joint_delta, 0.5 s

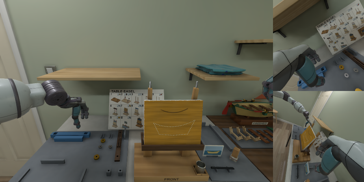R joints 87 77 -24 91 116 -87 -38, 646 -511 1208, 12 17 -98, 55 81 21, 34, tips 21 31 153, 33 85 154, 9 86 154. L joints 132 57 -106 97 68 -53 51, 854 312 989, 4 -4 -100, -100 1 -4, 64, tips 21 -16 153, 33 -100 155, 9 -100 154. Torso joints 398. Base. Head 0 20. Camera 242 0 1389, 94 0 -34, 0 -100 0

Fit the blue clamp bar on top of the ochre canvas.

R498500499500500501499499t500500500i500499500 L434497486375536584381501t500500500i500500500 B500500500 E499500
